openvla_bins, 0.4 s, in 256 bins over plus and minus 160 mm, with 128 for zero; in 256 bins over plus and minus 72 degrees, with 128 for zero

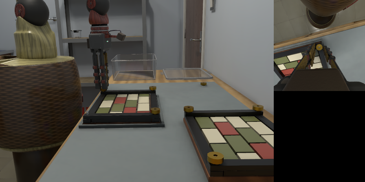R -124 -33 936, 4 97 24, 25 -24 94, 33. Camera 268, -3 -97 -24

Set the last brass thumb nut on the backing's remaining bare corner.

175 103 144 127 106 122 81
